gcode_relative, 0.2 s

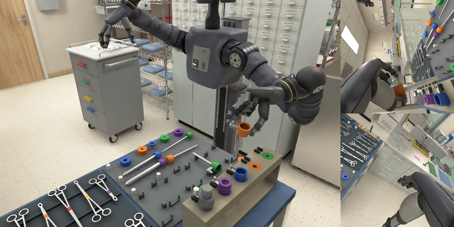R 540 6 393, 0 0 -100, 100 0 0, 96, tips 15 -12 123, 21 106 124, 4 106 125, -13 107 122, -28 104 102. L 458 560 251, 79 22 -58, -40 89 -22, 31, tips 15 -16 124, 16 -80 126, 6 -45 63, -10 -42 56, -22 -41 51. Base. Camera 924 926 590, -49 -74 -46, -83 56 -3

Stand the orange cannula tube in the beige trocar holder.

T2 G91 G1 X-21.8 Y10.8 Z8.4 A7.6 B-5.2 C-7.0 S15.6
